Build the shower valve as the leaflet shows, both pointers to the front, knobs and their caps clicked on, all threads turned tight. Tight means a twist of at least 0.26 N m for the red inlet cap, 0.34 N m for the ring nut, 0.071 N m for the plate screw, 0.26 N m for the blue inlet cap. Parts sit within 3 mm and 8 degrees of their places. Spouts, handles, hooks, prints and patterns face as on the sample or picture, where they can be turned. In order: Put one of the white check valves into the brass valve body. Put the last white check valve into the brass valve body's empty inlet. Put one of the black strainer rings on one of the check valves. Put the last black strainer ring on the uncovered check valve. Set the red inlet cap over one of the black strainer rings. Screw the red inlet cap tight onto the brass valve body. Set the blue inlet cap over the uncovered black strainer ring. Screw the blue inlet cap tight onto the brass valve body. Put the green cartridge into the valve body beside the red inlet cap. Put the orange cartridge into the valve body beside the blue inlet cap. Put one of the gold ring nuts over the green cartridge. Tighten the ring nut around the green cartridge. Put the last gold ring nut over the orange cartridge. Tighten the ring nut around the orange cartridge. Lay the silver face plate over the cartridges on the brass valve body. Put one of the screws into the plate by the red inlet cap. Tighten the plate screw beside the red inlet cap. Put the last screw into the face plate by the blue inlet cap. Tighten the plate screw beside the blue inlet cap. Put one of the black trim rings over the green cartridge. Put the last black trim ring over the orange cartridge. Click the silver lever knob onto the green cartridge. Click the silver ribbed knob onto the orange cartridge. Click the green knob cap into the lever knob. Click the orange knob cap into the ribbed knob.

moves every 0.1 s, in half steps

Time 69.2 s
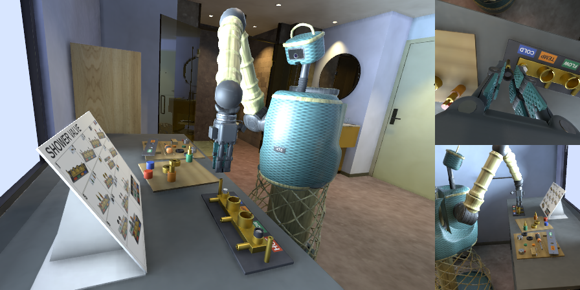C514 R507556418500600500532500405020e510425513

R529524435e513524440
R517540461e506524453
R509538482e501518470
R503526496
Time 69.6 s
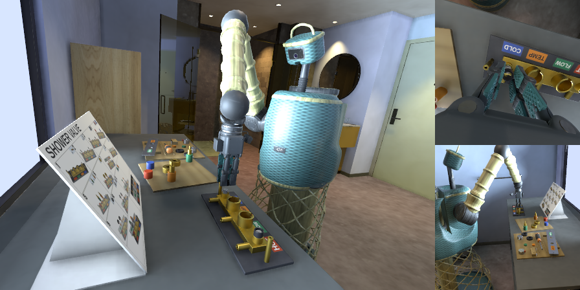C514 R512564408500600500532500405020e512430502

R501512502
R500504500
hold
hold
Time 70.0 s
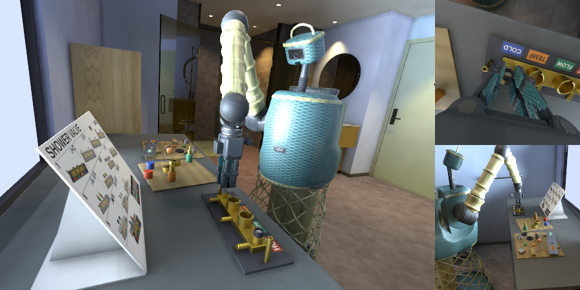C514 R512565408500600499532499405020e512431501

R500506500
R500514500
R500520500
R501522502
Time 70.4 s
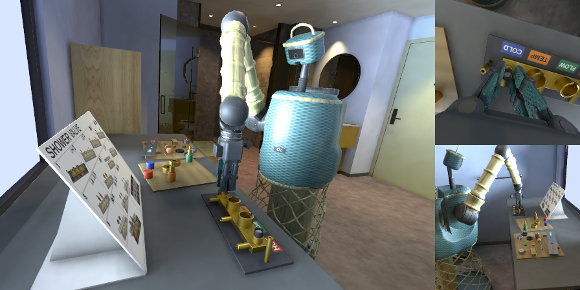C514 R512568408500600499532499405020e512432499

R501518502
R500512500
R500506500
hold
hold
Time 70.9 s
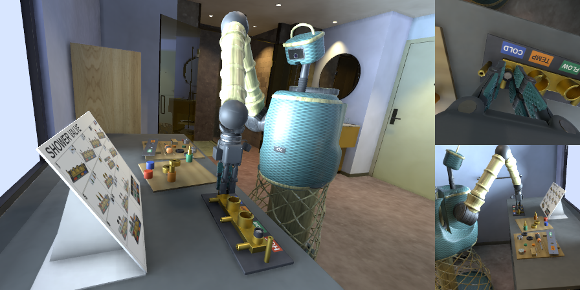C514 R512570408500600499532499405019e512433498

R500500500
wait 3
R500500500500500500510
R500500500500500500508
hold
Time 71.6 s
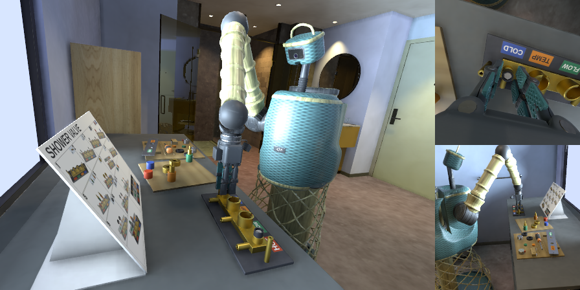C514 R512570408500600499532499405027e512433498

hold
hold
hold
R500484500
R496466502500498500500
